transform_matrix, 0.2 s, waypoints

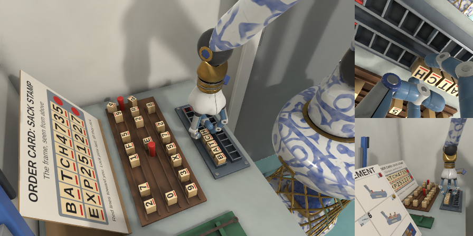R 368 -146 43, 2 0 -100, 0 100 0, 36, tips 0 29 102, 21 13 147, -22 12 146. Base. Camera 627 233 568, -29 -62 -73, -91 42 1
matrix: -1.000 -0.001 0.017 0.368 -0.001 1.000 0.005 -0.146 -0.017 0.005 -1.000 0.043; gripper: 0.036; thumb: 0.000 0.029 0.102; index: 0.021 0.013 0.147; middle: -0.022 0.012 0.146
base: 0.000 0.000 0.000

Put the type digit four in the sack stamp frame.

matrix: -1.000 -0.002 0.017 0.368 -0.002 1.000 0.005 -0.147 -0.017 0.005 -1.000 0.052; thumb: 0.000 0.028 0.102; index: 0.022 0.013 0.147; middle: -0.022 0.012 0.147
